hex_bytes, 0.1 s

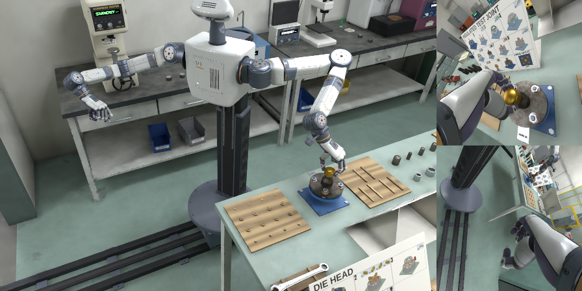R -569 913 1363, -5 97 -25, 98 0 -18, 22, tips 16 21 107, 17 72 108, 7 44 74, -10 40 66, -22 39 60. L 452 944 1045, 0 100 0, -85 0 53, 34, tips 15 -22 124, 24 -72 125, 6 -71 124, -10 -40 64, -21 -39 58. Base. Camera 1906, 0 61 79, 100 1 0

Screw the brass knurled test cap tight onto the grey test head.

800800800800800800C53800800800800800800800800800800800800800800800802802804800800838CC18008008007FE80C7FD80B8147F88008007E9800800800800800800
